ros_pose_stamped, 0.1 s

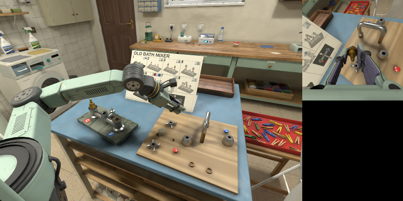R 723 -147 136, 52 -51 -69, -84 -46 -29, 25. Base. Camera 216 -256 508, 76 35 -56, 40 -92 -4
pose: {position: {x: 0.7228, y: -0.1474, z: 0.1356}, orientation: {x: 0.761, y: -0.514, z: 0.389, w: 0.074}}
gripper: {position: 0.0254}
base: {forward: 0.0000, left: 0.0000, turn_left: 0.000}

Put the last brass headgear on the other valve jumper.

pose: {position: {x: 0.7034, y: -0.1009, z: 0.1433}, orientation: {x: 0.816, y: -0.379, z: 0.419, w: 0.121}}
gripper: {position: 0.0000}
base: {forward: -0.0002, left: 0.0002, turn_left: 0.000}
